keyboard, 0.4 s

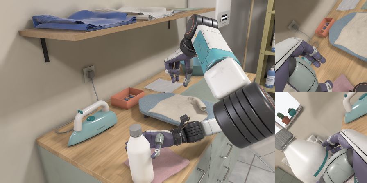R -15 485 632, -61 9 -79, -79 2 61, 93, tips 15 -10 122, 21 103 119, 4 105 123, -12 105 119, -28 101 98. L 140 283 757, 0 100 0, 48 0 -88, 40, tips 15 -20 122, 23 -75 123, 6 -75 123, -8 -32 78, -18 -32 71. Camera 1459, -2 39 92, 100 5 0

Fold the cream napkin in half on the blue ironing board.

R> d35 r9 w41 i1 L> s1
